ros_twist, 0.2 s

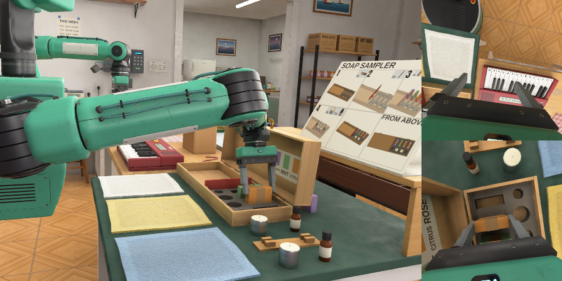R 661 -62 65, 1 -30 -96, -100 1 -1, 74. L 339 468 239, 0 0 -100, 0 100 0, 110. Base. Camera 153 -957 379, 36 92 -17, 93 -36 5

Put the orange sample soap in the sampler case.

right_twist: {linear: {x: 0.001, y: -0.001, z: -0.035}, angular: {x: 0.00, y: 0.00, z: 0.00}}
right_gripper: {position: 0.069}
left_twist: {linear: {x: 0.000, y: 0.000, z: 0.000}, angular: {x: 0.00, y: 0.00, z: 0.00}}
left_gripper: {position: 0.110}
cmd_vel: {linear: {x: 0.000, y: 0.000}, angular: {z: 0.00}}
